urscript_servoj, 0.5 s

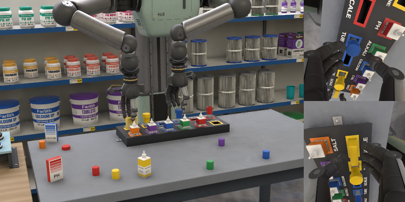R joints 80 58 -113 120 -66 -17 -31, 346 -286 92, -5 0 -100, -100 1 5, 27, tips 0 -23 145, 23 22 147, 0 22 147, -23 22 146. L joints 84 -2 -111 100 -70 -9 26, 350 -71 116, 0 0 -100, 97 25 0, 45, tips 0 32 145, 23 -30 147, 0 -31 146, -23 -30 147. Torso joints 912. Base. Camera 2028 -773 608, -91 32 -25, 33 94 -3
servoj([1.3916, 1.0197, -1.9743, 2.0949, -1.1572, -0.3028, -0.5371]) # right
rq_move(199) # right
set_thumb([0.000, -0.023, 0.145]) # right
set_index([0.023, 0.022, 0.147]) # right
set_middle([0.000, 0.022, 0.147]) # right
set_ring([-0.023, 0.022, 0.146]) # right
servoj([1.4614, -0.0411, -1.9387, 1.7418, -1.2222, -0.1637, 0.4502]) # left
rq_move(165) # left
set_thumb([0.000, 0.032, 0.145]) # left
set_index([0.023, -0.030, 0.147]) # left
set_middle([0.000, -0.031, 0.146]) # left
set_ring([-0.023, -0.030, 0.147]) # left
set_torso([0.912])
set_base([0.000, 0.000, 0.0000])

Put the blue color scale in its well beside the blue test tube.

servoj([1.5109, 1.3675, -1.9686, 2.1616, -1.2280, -0.2324, -0.6844]) # right
rq_move(196) # right
set_thumb([0.000, -0.024, 0.144]) # right
set_middle([0.000, 0.022, 0.146]) # right
set_ring([-0.023, 0.023, 0.146]) # right
servoj([1.4465, -0.0441, -1.9520, 1.7264, -1.2095, -0.1749, 0.4378]) # left
rq_move(164) # left
set_thumb([0.000, 0.031, 0.145]) # left
set_index([0.023, -0.030, 0.146]) # left
set_middle([0.000, -0.030, 0.147]) # left
set_ring([-0.023, -0.030, 0.146]) # left
set_base([0.000, 0.000, 0.0004])
